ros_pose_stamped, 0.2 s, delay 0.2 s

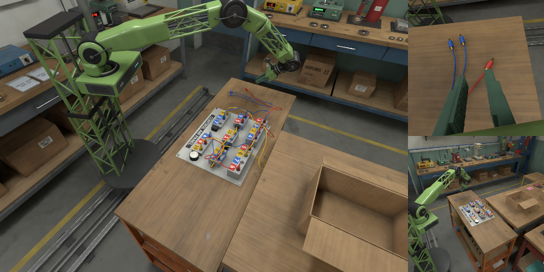R 898 312 103, -71 13 -69, 15 99 4, 26. Base. Camera 768 -945 883, -12 67 -73, 99 17 0
pose: {position: {x: 0.8976, y: 0.3123, z: 0.1032}, orientation: {x: -0.062, y: -0.918, z: -0.046, w: 0.388}}
gripper: {position: 0.0261}
base: {forward: 0.0000, left: 0.0000, turn_left: 0.000}

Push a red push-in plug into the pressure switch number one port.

pose: {position: {x: 0.8947, y: 0.3379, z: 0.0477}, orientation: {x: -0.050, y: -0.883, z: -0.027, w: 0.467}}
